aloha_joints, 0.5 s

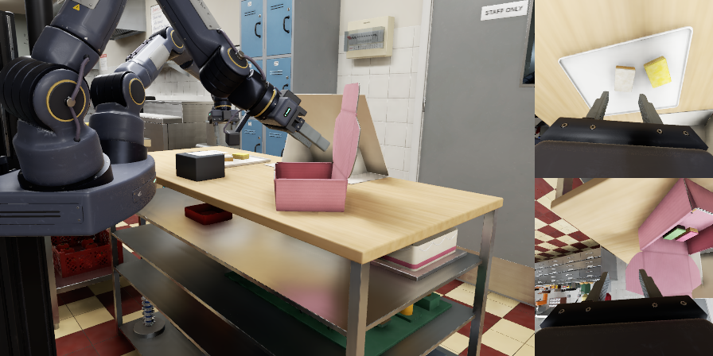R joints -55 47 -65 124 -48 -40 48, 536 -129 1011, 77 27 -58, -33 94 -1, 53. L joints 70 42 14 55 -9 75 -128, 324 673 921, 8 -23 -97, 94 35 0, 53. Torso joints 550. Base. Camera 400 -917 1103, 5 98 -20, 100 -5 1
[1.217, 0.738, 0.249, 0.962, -0.157, 1.313, -2.243, 0.49, -0.961, 0.817, -1.143, 2.166, -0.839, -0.695, 0.832, 0.48, 0.550, 0.000, 0.000, 0.000]

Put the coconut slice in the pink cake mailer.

[1.222, 0.779, 0.244, 0.950, -0.166, 1.281, -2.262, 0.49, -0.961, 0.817, -1.143, 2.167, -0.838, -0.695, 0.832, 0.48, 0.550, 0.000, 0.000, 0.000]
